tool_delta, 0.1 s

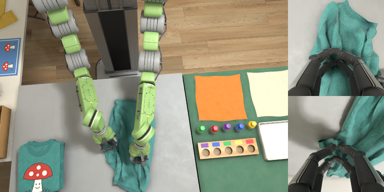R -166 1147 129, 17 93 -32, 91 -2 41, 0, tips 18 -5 148, 18 11 148, -18 5 147, -18 -5 148. L -28 1151 64, -11 93 -36, -98 -16 -12, 0, tips 19 2 147, 18 -7 148, -18 -9 148, -18 7 148. Base. Camera 1179, 0 95 32, 100 0 0

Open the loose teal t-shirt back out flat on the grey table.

R500500499500500500499t500535476i500453465m500458466r500543464 L500500500t499468476i500546463m500545465r500453462 B500500500
